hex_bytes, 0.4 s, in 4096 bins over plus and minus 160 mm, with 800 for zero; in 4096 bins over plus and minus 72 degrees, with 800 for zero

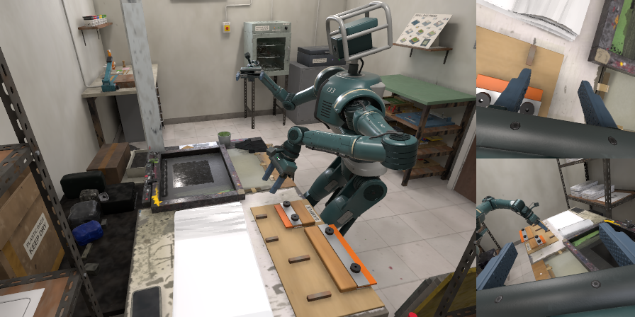R 50 326 1484, -15 7 -99, -99 5 15, 110. L 103 575 881, -45 89 -2, -29 -13 95, 64. Base. Camera 701, -1 47 88, 100 2 0

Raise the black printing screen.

8008008008008008000009327557B48C48EC7C96B0800800800
